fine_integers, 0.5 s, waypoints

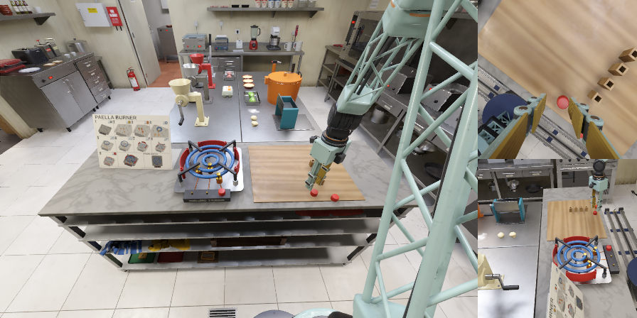R 598 -157 94, 0 2 -100, 50 -87 -2, 50. Camera 64 208 726, 75 -2 -67, -3 -100 0
59770,-15692,9364,-30158,-8098,-9,5045

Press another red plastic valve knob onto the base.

59716,-17685,7164,-30502,-7764,53,5045
